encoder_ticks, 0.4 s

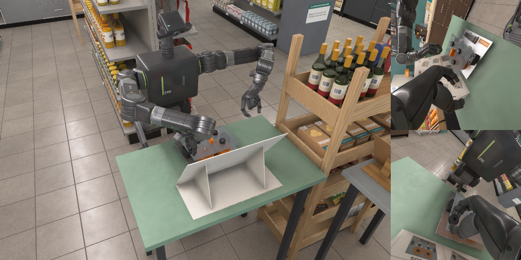R joints 106 15 -104 61 135 -108 -125, 473 -96 125, 0 0 -100, -99 12 0, 22, tips 15 29 124, 23 67 125, 6 65 125, -10 41 56, -22 41 51. L joints 107 78 -88 121 111 -61 -63, 418 258 172, 48 4 -88, 6 99 9, 45, tips 15 -17 124, 24 -76 125, 6 -77 125, -10 -40 66, -21 -39 59. Torso joints 260. Base. Camera 1319 -508 992, -70 35 -63, 46 89 -1
3251,2222,860,2747,3580,815,624,22,15,29,124,23,67,125,6,65,125,-10,41,56,-22,41,51,3265,2937,1047,3419,3312,1349,1333,45,15,-17,124,24,-76,125,6,-77,125,-10,-40,66,-21,-39,59,260,0,0,2048

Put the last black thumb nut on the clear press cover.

3253,2060,877,2706,3523,736,453,7,15,37,122,23,63,124,6,61,124,-10,43,56,-21,41,51,3266,2934,1047,3420,3311,1349,1337,45,15,-17,124,24,-76,125,6,-77,125,-10,-40,65,-21,-39,59,259,0,0,2048
